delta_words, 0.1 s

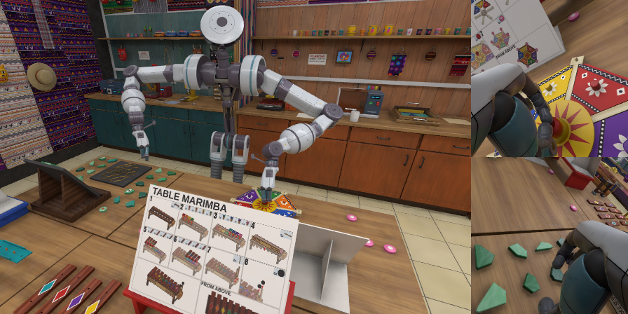R -538 621 1292, -1 100 -1, 37 0 -93, 31, tips 24 22 136, 24 94 137, 9 54 93. L 154 690 962, 2 100 -1, 15 1 99, 0, tips 23 -48 130, 29 -65 131, 9 -55 84. Base. Camera 1536, 0 43 90, 100 -1 0

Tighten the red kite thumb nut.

R near 2 close 1t500500500i500499499m500500500 L left 1 down 9 away 1 tipaway 1 cw 22 tipleft 1t501499501i500499503m500500502 B500500500
